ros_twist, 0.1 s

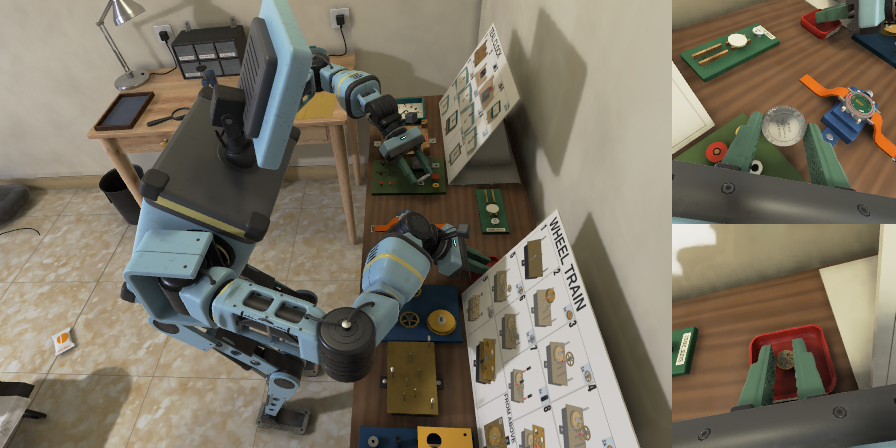R 654 -40 891, 80 9 -59, 9 -100 -2, 19. L 502 230 930, 53 -62 -58, -77 -64 -1, 42. Base. Camera 525 -734 1747, -20 68 -71, 98 15 -13

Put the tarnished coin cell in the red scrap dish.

right_twist: {linear: {x: 0.002, y: -0.003, z: -0.037}, angular: {x: 0.00, y: 0.00, z: 0.00}}
right_gripper: {position: 0.014}
left_twist: {linear: {x: 0.000, y: 0.000, z: 0.000}, angular: {x: 0.00, y: 0.00, z: 0.00}}
left_gripper: {position: 0.032}
cmd_vel: {linear: {x: 0.000, y: 0.000}, angular: {z: 0.00}}
